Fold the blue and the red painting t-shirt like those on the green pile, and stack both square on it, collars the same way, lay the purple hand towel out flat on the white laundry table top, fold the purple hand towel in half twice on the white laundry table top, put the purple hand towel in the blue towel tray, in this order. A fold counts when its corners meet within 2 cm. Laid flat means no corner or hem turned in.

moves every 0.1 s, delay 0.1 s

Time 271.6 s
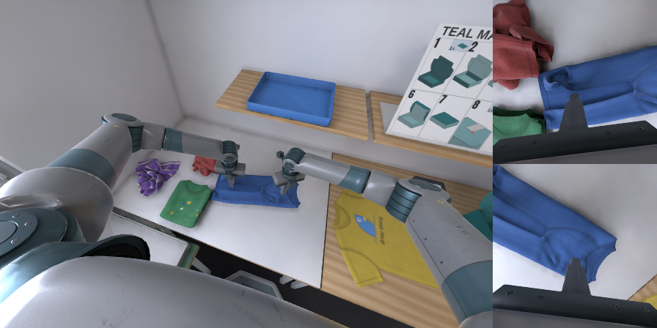C552 R544695356501600503595498530000e604602298 L482698367500600504599501485000e410590345 E518552

R500512508498490501500 L499508498498498500500
R500510506499492500500 L499506498499498500500
hold
R500502501 L500501499
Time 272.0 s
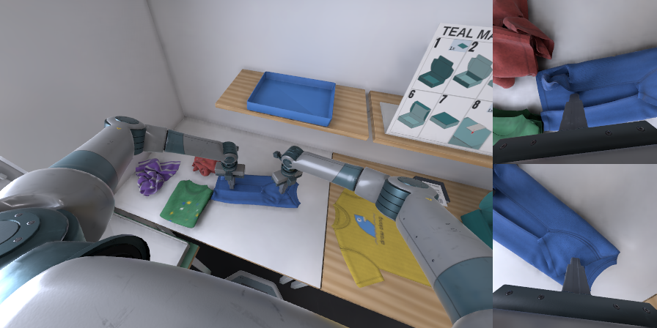C552 R544700359500600500590500543000e599603300 L481702367500600501599501488000e410592345 E518552

hold
hold
hold
R501501499 L500500499
R500504499 L500503499
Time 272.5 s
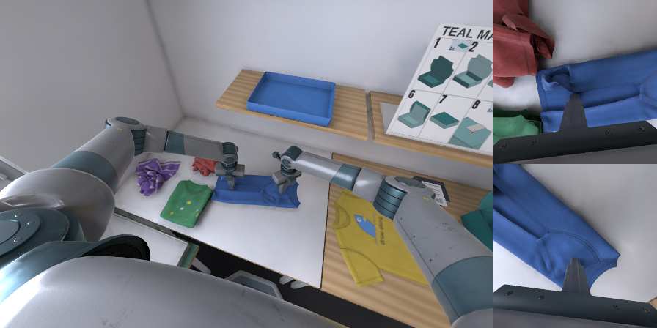C552 R544700360500600500590500545000e598604301 L481702367500600500599500489000e411593345 E518552

R500506499 L500504498
R500505499 L501503498
R502503498 L502502498
R504502496 L504502498500501500500
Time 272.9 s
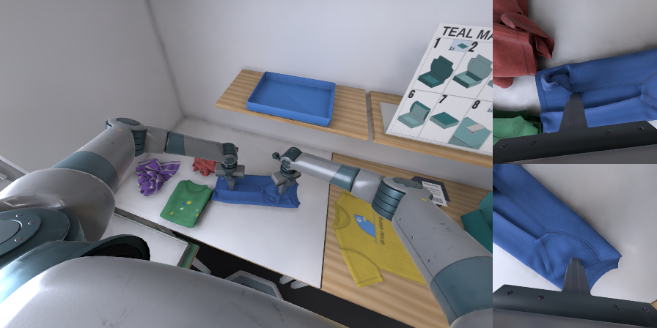C552 R544702360500600500590500544000e597604300 L481703367500600501599500489000e411593345 E518552

R506502494500501500500 L506501498
R508501493500502500500 L507500497499502500500
R508501492499503500500 L508500497500502500500
R509501491499503500500 L509500497500503500500
